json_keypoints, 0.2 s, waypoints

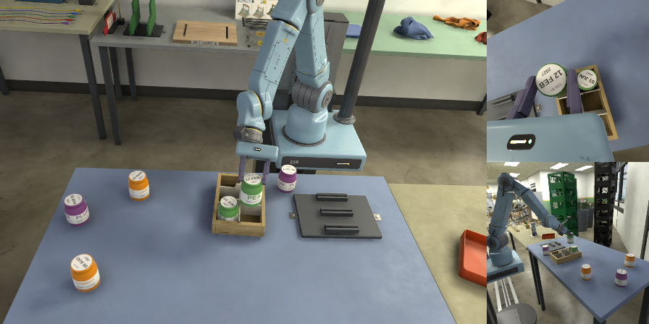R 526 -258 174, 79 -13 -60, -17 -99 0, 47. Camera 1249 -327 803, -78 7 -63, 3 100 7
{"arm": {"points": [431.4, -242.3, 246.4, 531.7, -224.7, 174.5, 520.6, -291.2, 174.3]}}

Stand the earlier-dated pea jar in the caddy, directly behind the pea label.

{"arm": {"points": [428.9, -237.2, 245.5, 528.3, -223.6, 173.6, 519.0, -280.7, 173.3]}}
